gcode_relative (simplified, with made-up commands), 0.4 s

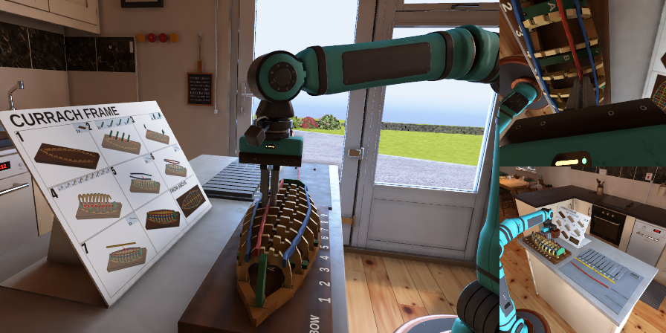R 627 228 101, 0 0 -100, 100 -1 0, 4. Camera 573 828 309, 15 -96 -23, -99 -16 3

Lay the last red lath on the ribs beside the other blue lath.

G91 G1 X0.6 Y0.1 Z1.0 A0.0 B0.0 C0.0 S18.7
